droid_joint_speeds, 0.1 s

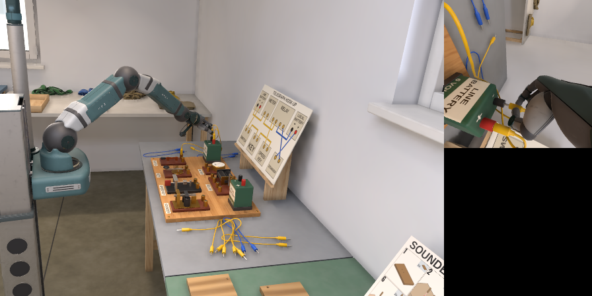R joints -26 50 77 -14 -65, 784 320 166, 81 -22 -55, 31 95 7, 1, tips 18 35 107, 19 56 108, 7 45 63. Torso joints 649. Base. Camera 38 -1443 755, 39 86 -33, 92 -39 7

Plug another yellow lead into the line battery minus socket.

[0.00, 0.04, 0.01, -0.05, 0.00, 1.00, 0.000, 0.000, 0.000, 0.000, 0.000, 0.000, 0.000, 0.000, 0.000, 0.000, 0.000, 0.000, 0.00]
